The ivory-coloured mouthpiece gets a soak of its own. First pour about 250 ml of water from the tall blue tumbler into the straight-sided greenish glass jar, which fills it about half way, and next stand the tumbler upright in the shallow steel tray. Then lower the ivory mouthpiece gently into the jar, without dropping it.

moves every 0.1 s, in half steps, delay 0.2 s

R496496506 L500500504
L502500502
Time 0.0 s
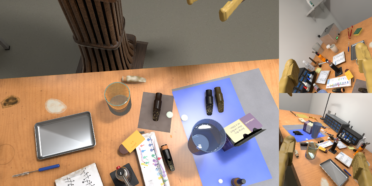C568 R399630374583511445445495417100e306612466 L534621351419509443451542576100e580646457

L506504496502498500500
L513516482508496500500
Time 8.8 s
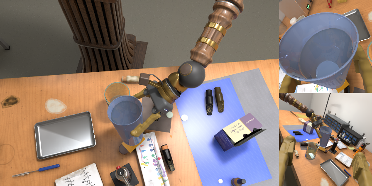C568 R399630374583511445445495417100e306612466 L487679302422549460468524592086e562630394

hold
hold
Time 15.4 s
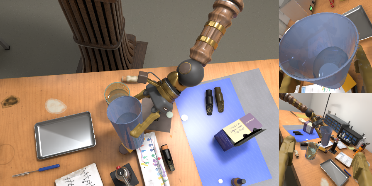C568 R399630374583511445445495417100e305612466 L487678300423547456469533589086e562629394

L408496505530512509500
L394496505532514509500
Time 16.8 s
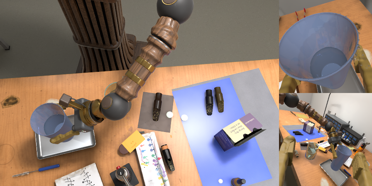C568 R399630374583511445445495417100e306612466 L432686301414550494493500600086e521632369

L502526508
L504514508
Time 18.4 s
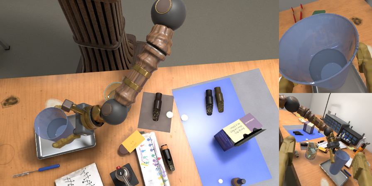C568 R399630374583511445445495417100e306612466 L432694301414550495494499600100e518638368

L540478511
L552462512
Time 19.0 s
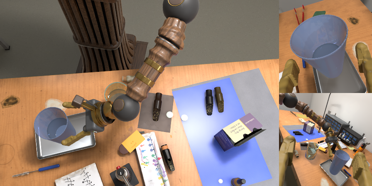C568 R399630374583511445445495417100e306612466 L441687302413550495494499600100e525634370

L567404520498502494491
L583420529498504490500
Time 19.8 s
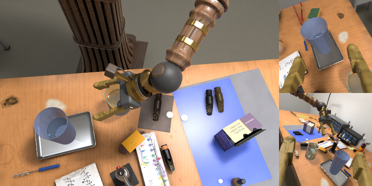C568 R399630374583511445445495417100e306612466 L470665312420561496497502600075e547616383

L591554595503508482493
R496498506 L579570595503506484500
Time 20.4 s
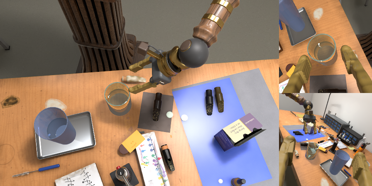C568 R399630374583511445445495417100e305612466 L492679334430572502502500600055e566619401

L530610575500504492497
L524600565500504494500
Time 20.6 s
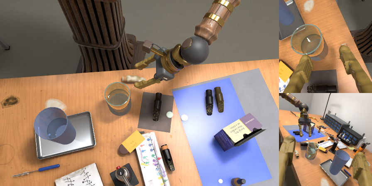C568 R399630374583511445445495417100e305612466 L496688341433574502503500600050e569622405

L518584553500502494500
L513558538
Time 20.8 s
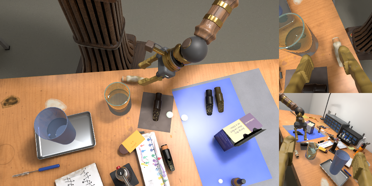C568 R399630374583511445445495417100e305612466 L499698346434575503505500600047e572626409

L509534524
hold
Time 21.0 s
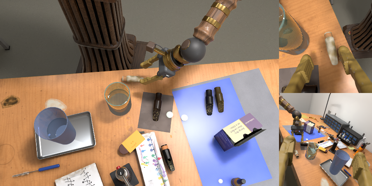C568 R399630374583511445445495417100e306612466 L500705350435576503505500600047e573629410

L504504508
L502498506
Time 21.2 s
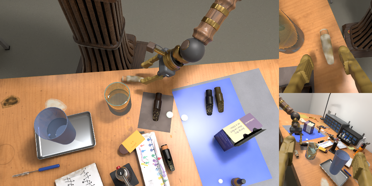C568 R399630374583511445445495417100e306612466 L500708352436576503505500600047e573629410

hold
hold
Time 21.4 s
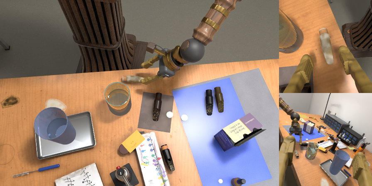C568 R399630374583511445445495417100e305612466 L501709352436576503505500600047e573630410

L498502506
L496512506
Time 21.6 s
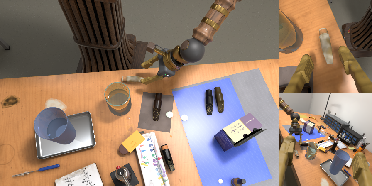C568 R399630374583511445445495417100e305612466 L501709352436576503505500600047e573630410

L490528508
L488540508
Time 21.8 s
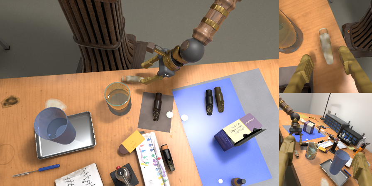C568 R399630374583511445445495417100e305612466 L500709352436576503505500600047e573629410

L490544508
L496542506
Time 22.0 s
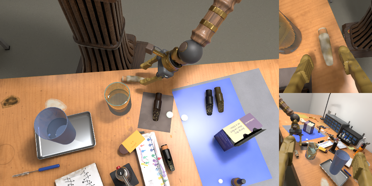C568 R399630374583511445445495417100e305612466 L499712352436576503505500600047e572630409

L500532504
L502524504
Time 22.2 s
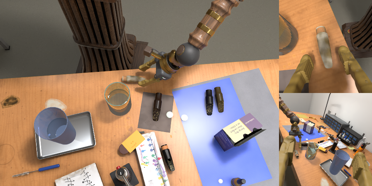C568 R399630374583511445445495417100e305612466 L498716353436576504505500600047e571630406

L502514504
L504508506500500498500
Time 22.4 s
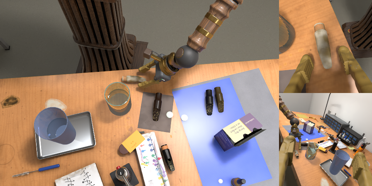C568 R399630374583511445445495417100e305612466 L498719353436576503505500600047e570631404

hold
hold
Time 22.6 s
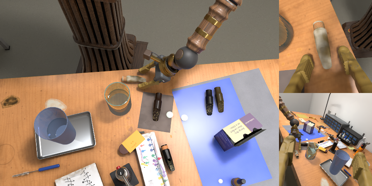C568 R399630374583511445445495417100e305612466 L498721353436576503505500600047e569631404

hold
L502498504500500500463
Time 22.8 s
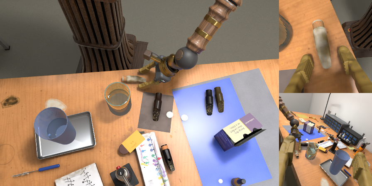C568 R399630374583511445445495417100e305612466 L498721353436577503505500600047e569631403

hold
hold
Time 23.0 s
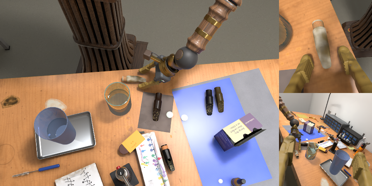C568 R399630374583511445445495417100e305612466 L498721353436577503505500600047e569631403

hold
hold
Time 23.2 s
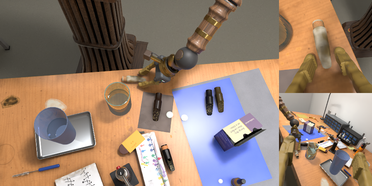C568 R399630374583511445445495417100e305612466 L498721353436577503505500600024e569631403

hold
L502496506500500500494
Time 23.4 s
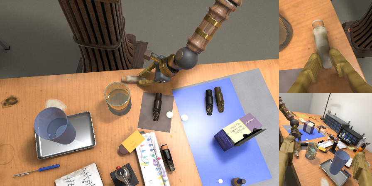C568 R399630374583511445445495417100e305612466 L498721353436577503505500600015e569631403

hold
hold
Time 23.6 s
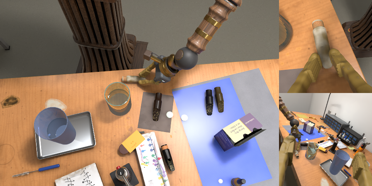C568 R399630374583511445445495417100e305612466 L498721353436577503505500600015e569631403

L502496504
hold
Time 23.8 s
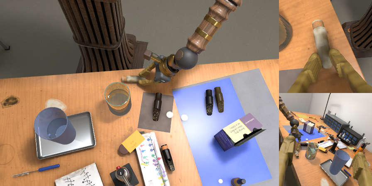C568 R399630374583511445445495417100e305612466 L498721353436576503505500600015e569632403

hold
hold
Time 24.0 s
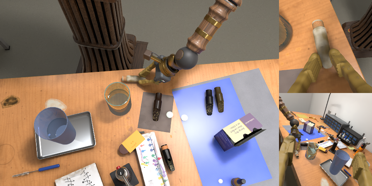C568 R399630374583511445445495417100e305612466 L498721353436576503505500600015e569632403

L502492504
L502486504500500498500
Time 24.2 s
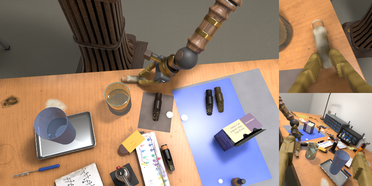C568 R399630374583511445445495417100e305612466 L498721353436576503505500600015e569632403

L502468506
L502450506e494490490
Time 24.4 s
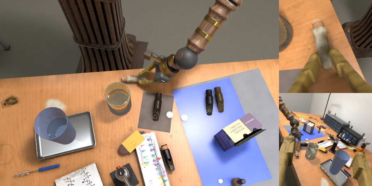C568 R399630374583511445445495417100e305612466 L498721353436576503505500600015e569631403

L502428504500500494500e498480498
L500412500500500488500
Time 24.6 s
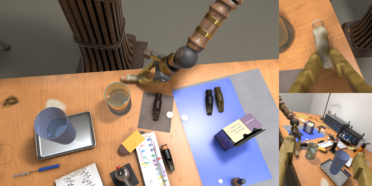C568 R399630374583511445445495417100e305612466 L498718353436577503505500600015e569631404

L498400494499500476500
L494396490499500466500
